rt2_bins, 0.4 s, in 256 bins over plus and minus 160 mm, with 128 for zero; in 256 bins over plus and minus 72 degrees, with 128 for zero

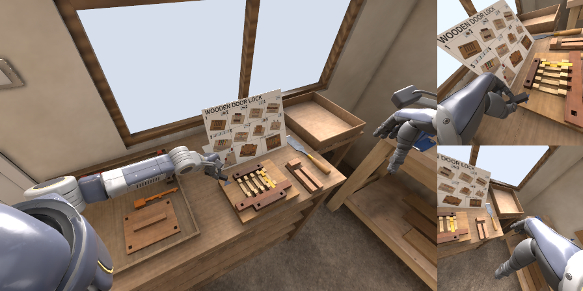R 530 -239 409, 0 0 -100, 100 0 0, 96, tips 15 -12 123, 21 106 124, 4 106 125, -13 107 122, -28 104 102. L 537 184 107, 3 -28 -96, -100 -2 -3, 4, tips 15 -34 125, 16 -60 125, 6 -45 63, -10 -43 56, -22 -41 51. Base. Head 20 45. Camera 110 28 730, 66 24 -71, 34 -94 0

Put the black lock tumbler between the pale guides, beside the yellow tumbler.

0 128 128 128 128 128 128 0 128 128 128 128 128 128 128 128 128 128 128 128 128 128 128 155 45 128 128 128 78 255 128 128 128 128 128 128 128 128 128 128 128 128 128 128 128 128 128 128 128 128
